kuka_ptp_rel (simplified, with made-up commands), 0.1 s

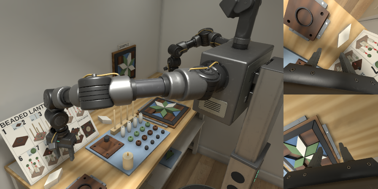R joints 93 30 -113 98 -69 0 -23, 525 -240 108, 0 0 -100, -1 -100 0, 50. L joints 102 67 -130 72 -65 13 -142, 454 643 111, -1 -1 -100, 85 52 -1, 55. Torso joints 785. Base. Camera -229 912 779, 59 -65 -47, -73 -68 3

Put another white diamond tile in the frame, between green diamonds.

R: PTP_REL {A1 0.01, A2 0.04, A3 0.01, A4 0.10, A5 0.00, A6 -0.04, A7 0.05}
L: PTP_REL {A1 -2.55, A2 -1.35, A3 -0.07, A4 -4.84, A5 1.36, A6 2.51, A7 0.25}
